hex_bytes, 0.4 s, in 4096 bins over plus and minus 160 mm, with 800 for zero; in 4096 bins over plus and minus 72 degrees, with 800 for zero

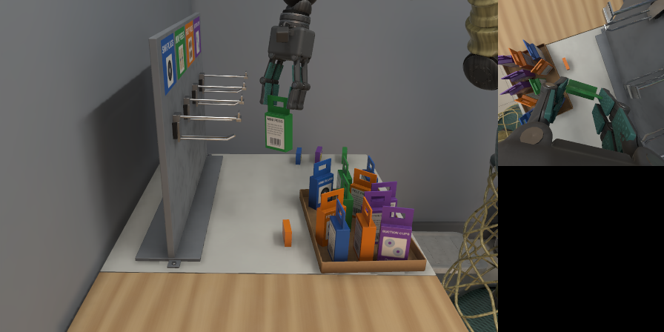R 69 244 954, -15 97 -21, -79 1 61, 55. Camera 522, 0 38 92, 100 1 0

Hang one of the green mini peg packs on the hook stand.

8289338976F57F8BCF894
